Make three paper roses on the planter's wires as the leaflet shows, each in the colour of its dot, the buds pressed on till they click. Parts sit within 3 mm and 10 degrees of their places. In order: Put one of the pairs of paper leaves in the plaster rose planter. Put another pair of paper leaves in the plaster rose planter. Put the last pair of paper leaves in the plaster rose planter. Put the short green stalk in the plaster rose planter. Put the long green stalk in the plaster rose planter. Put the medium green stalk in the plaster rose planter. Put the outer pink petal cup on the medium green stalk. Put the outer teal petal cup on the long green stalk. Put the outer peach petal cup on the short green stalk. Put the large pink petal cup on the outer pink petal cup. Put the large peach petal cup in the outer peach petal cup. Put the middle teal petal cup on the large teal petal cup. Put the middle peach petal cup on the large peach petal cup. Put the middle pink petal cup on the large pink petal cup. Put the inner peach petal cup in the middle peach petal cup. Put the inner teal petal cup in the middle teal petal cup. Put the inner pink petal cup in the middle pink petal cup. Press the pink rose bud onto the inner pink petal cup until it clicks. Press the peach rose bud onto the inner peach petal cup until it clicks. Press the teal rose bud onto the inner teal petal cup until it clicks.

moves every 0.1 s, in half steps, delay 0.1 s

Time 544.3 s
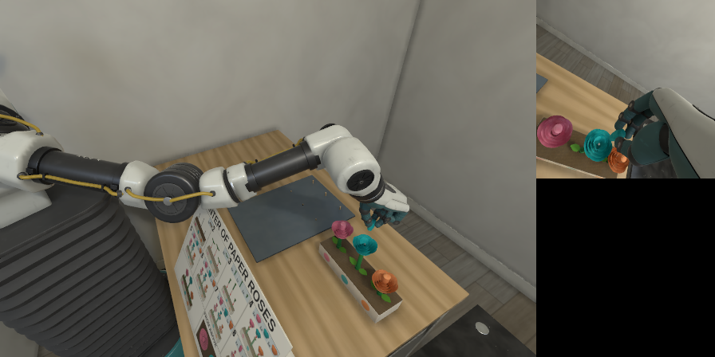C539 R553614342500600500594500534005t515537624i525559625m506555625r490543556l478542551e452579335

hold
R491494501
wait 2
Rt501515495i496487495m500494497
hold
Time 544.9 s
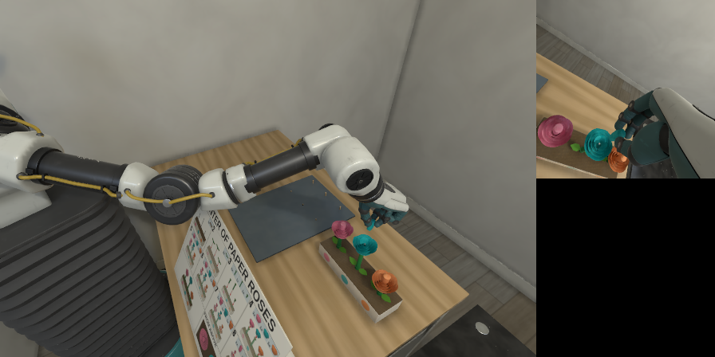C539 R553614342500600500594500534005t515537624i525559625m506555625r490543556l478542551e451580335

hold
R494504499501500497500
R493514497500500493500
R492532495501500490500
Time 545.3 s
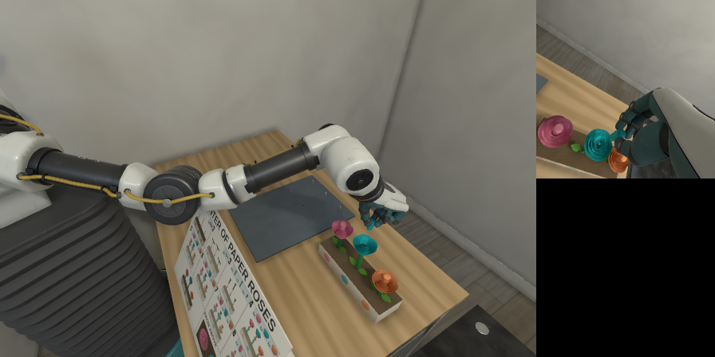C539 R553615342500600500594500534005t515537624i523559625m506555625r490543556l478542551e451581334

R491544496501500490500
R491546496500500493500
R494538499
R496522500502500499500
